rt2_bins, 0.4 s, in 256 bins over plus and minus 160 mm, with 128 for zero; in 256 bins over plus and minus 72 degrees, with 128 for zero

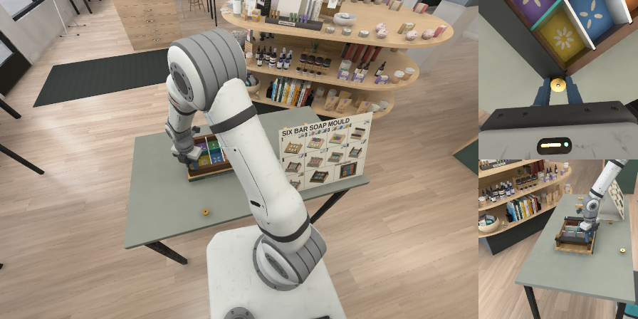R 477 261 911, 0 0 -100, -48 -88 0, 27. Base. Camera -4 137 1563, 59 -11 -80, -18 -98 0

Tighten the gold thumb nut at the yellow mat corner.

0 128 128 128 128 128 96 218 128 128 128
